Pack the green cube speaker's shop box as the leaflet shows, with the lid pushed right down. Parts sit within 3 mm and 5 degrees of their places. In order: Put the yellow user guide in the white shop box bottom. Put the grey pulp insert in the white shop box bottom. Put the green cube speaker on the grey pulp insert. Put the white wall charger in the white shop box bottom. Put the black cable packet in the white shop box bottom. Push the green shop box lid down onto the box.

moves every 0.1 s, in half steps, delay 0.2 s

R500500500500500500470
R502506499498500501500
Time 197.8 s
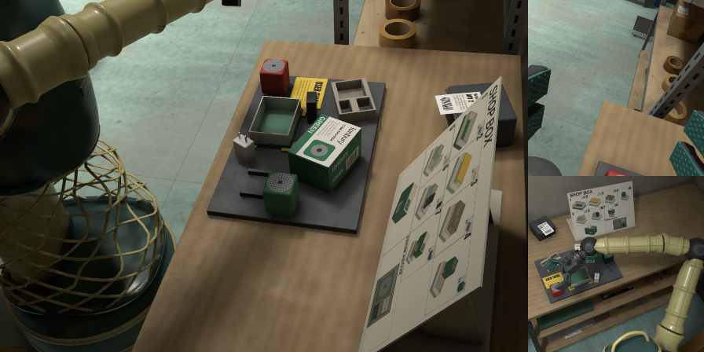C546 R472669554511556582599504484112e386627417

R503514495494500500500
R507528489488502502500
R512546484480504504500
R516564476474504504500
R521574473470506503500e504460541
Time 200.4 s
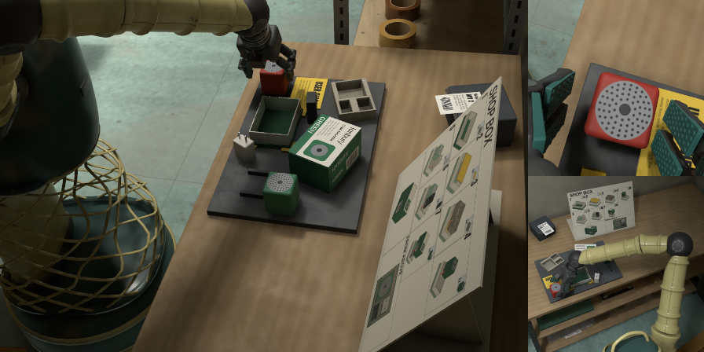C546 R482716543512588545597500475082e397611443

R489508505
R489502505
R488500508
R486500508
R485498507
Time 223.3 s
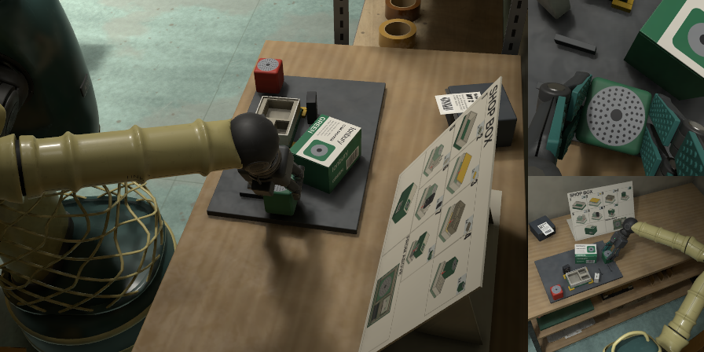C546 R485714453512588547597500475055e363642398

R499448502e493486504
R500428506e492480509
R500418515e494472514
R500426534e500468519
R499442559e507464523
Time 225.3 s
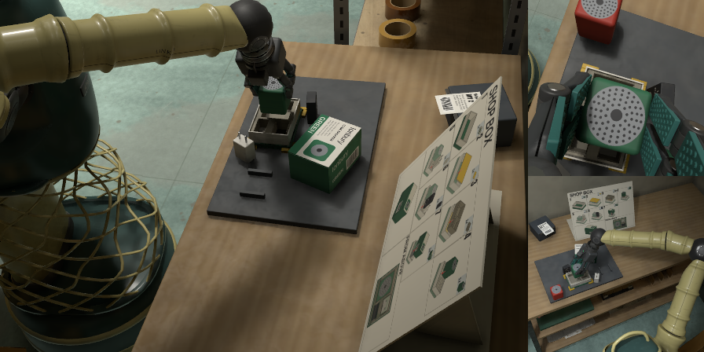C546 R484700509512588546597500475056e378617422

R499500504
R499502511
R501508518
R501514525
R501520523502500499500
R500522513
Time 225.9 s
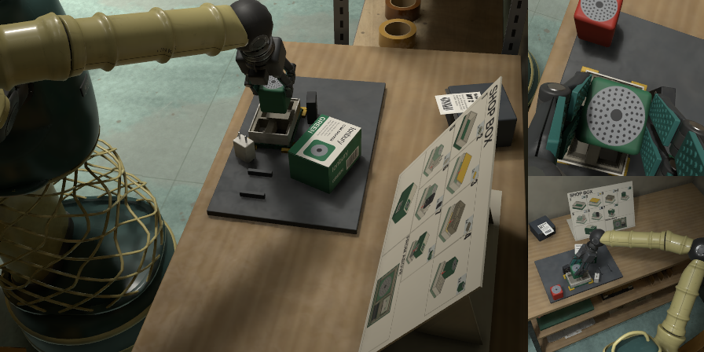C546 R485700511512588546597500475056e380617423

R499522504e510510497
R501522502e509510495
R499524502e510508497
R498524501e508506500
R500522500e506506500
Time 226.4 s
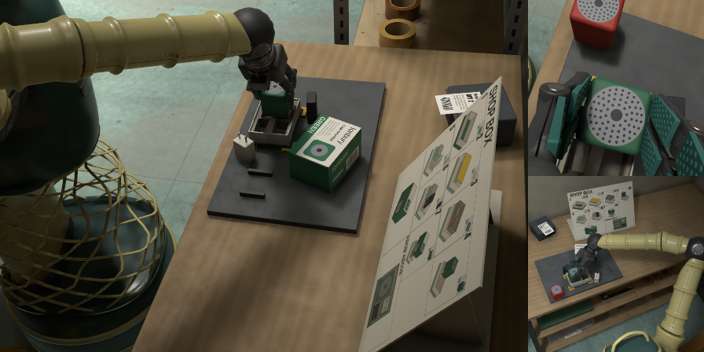C546 R485706514512587547597500475056e383618424

R500514500e506504500
R500506500e502502499
hold
hold
hold
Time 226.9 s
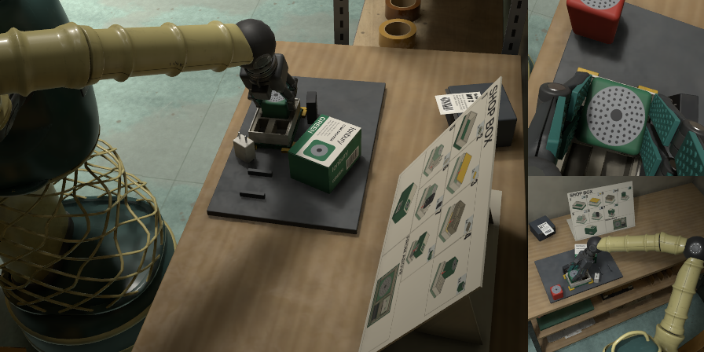C546 R485711514512587547597500475056e385619424

R499502502500500500512
hold
R500500500
hold
R500496500
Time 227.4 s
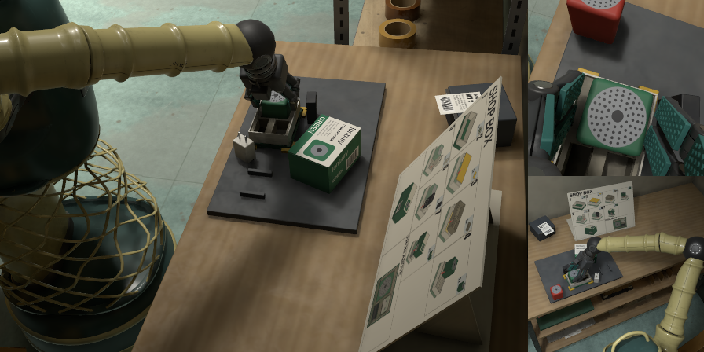C546 R485712514512587547597500475068e385619424

R500492500
R499482498
R496470493499496498500
R494464487498490499500e487506485
R492466481498484501500e491516478
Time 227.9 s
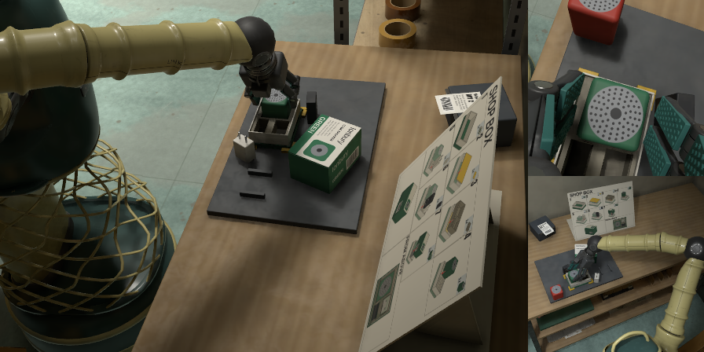C546 R485710514512587547597500475068e384619424

R492474473501478502500e494522475
R489484470501472502500e498530473
R488490466500466500500
R488492466500464500500
R488492466498464501500
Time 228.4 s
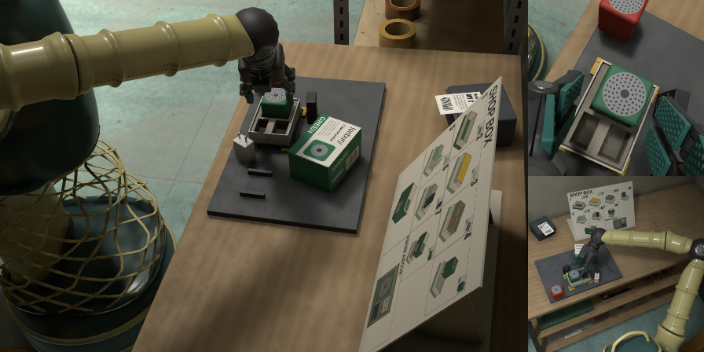C546 R482702507502588548600500495068e381623418

R486492469498464501500
R486492469498464501500e508524485
R488492466500464500500
R487492464500464500500
R486492467498464501500
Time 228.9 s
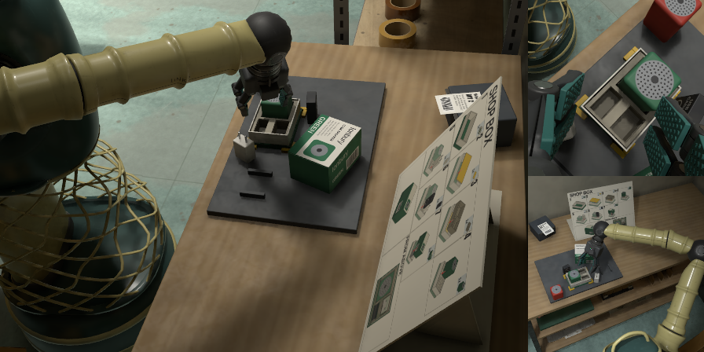C546 R478700497487588546596499529068e382630413

R486492469498464501500
R488492468498464501500
R488494466498466501500e510512497
R489494470498470501500e507512496
R491494478498476501500
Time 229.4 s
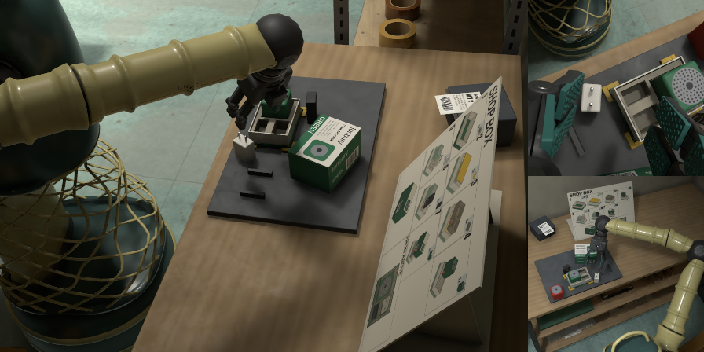C546 R475698488473588539581499559068e384634411

R494496487498484501500
R496498495500490500500
hold
hold
hold
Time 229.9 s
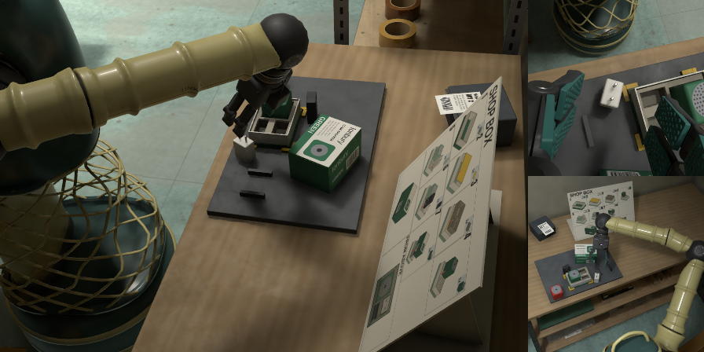C546 R473697483467588533570499571068e385636410

R499506502498500501474
R495514506
R494524508500498500500
R490534509
R488542510e504516493
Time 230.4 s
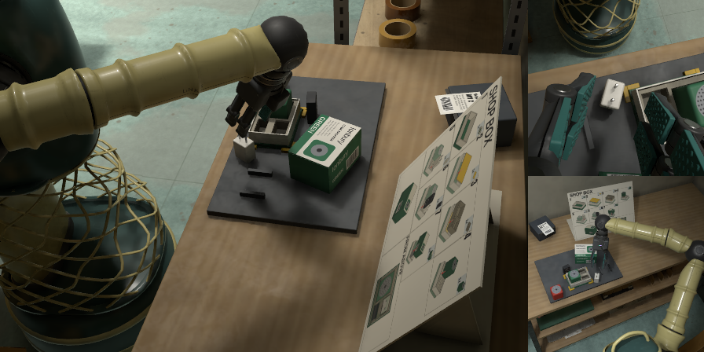C546 R473698483467588533570500571049e385636411

R489544512500498500500e506518492
R489542512
R489540512500500500500
R490534509
R494526508
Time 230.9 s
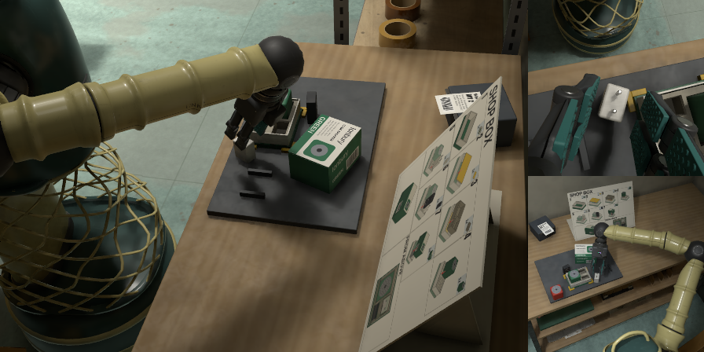C546 R470710486466588532569500573042e386639409

R495518506
R497510503
hold
hold
R501500502
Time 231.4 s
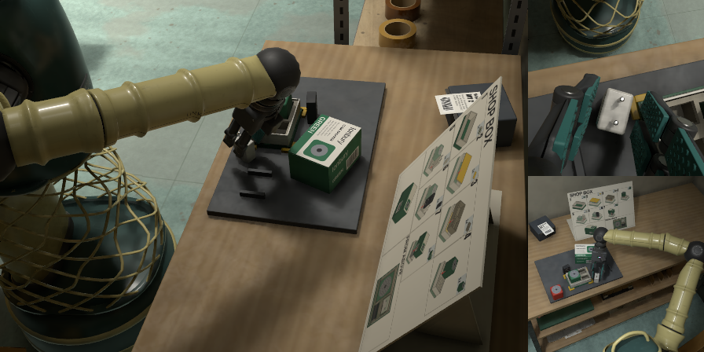C546 R468716488466588532569500572042e387640409

hold
R501500502500500500477
hold
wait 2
R498498501
R498494501
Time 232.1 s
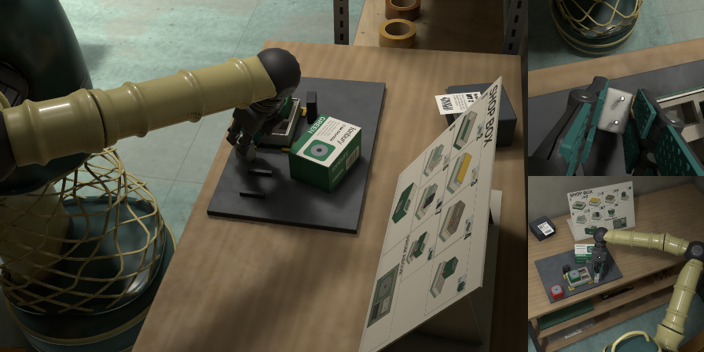C546 R469716488466588533569500572025e387640409

R500488500500504500500
R501480502500510500500e490500495
R501472502500516500500
R501466502500524500500
R501464502500532500500
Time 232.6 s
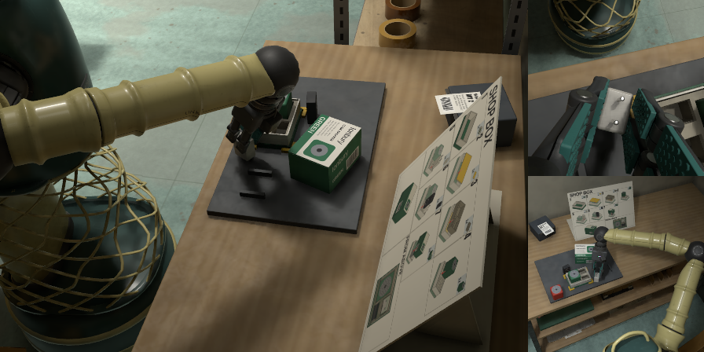C546 R469714488467588534571500570025e386640408

R503466503500536500500
R508468506500538500500e470492490
R514476510500538500500
R519484515500538500500
R526488517500536500500
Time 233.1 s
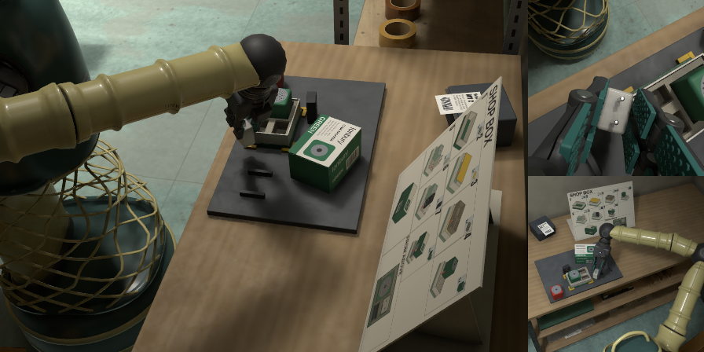C546 R470705488478588542588500547025e378637406

R531492520500538500500
R532494522500538500500e497482511
R531494520501538498500e497482511
R531494520501538498500e496476516
R529492520499536498500e498472520
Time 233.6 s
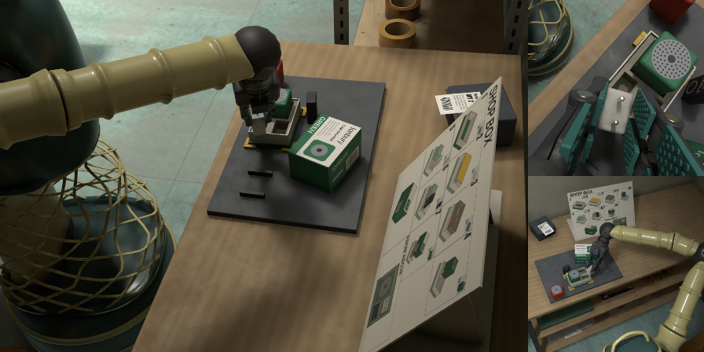C546 R477702493493588546599501513025e376632409

R527492519500534500500e500472521
R524494516500528500500e500474519
R516498512499520498500e500482515
R511498507499514498500
hold
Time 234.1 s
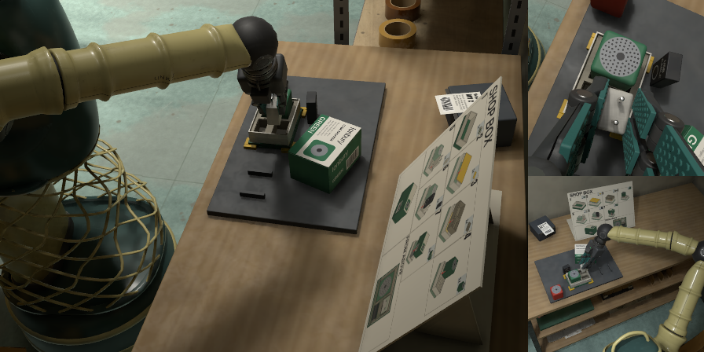C546 R484701497508588546598501481025e376625414

hold
hold
hold
R501500502
R501502502
R501510502
